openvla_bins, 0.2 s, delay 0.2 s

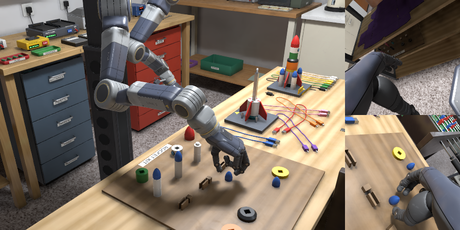R 157 151 982, 1 89 46, 99 6 -13, 32, tips 15 23 124, 24 71 125, 6 70 125, -10 40 66, -22 39 59. L 39 -28 1774, 1 89 46, -92 -17 36, 96, tips 15 12 123, 21 -106 124, 4 -106 125, -13 -107 122, -28 -104 102. Base. Camera 1428, -1 -89 -45

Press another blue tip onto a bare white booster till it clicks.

128 133 130 128 128 128 85 128 128 128 128 128 128 128 128 128 128 128 128 128 128 128 128 128 128 128 128 128 255 128 128 128 128 128 128 128 128 128 128 128 128 128 128 128 128 128 128
